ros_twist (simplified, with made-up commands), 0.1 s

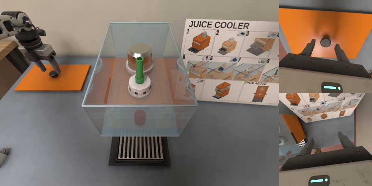R 369 -341 347, 16 0 -99, -1 -100 0, 80. L 574 413 53, 0 0 -100, -17 -98 0, 65. Base. Head 0 51. Camera 116 0 445, 63 0 -78, 0 -100 0

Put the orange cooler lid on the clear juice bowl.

right_twist: {linear: {x: 0.000, y: 0.000, z: 0.000}, angular: {x: 0.00, y: 0.00, z: 0.00}}
right_gripper: {position: 0.080}
left_twist: {linear: {x: 0.000, y: -0.003, z: -0.057}, angular: {x: 0.00, y: 0.00, z: 0.00}}
left_gripper: {position: 0.065}
cmd_vel: {linear: {x: 0.000, y: 0.000}, angular: {z: 0.00}}
head: {pan: 0.00, tilt: 0.00}
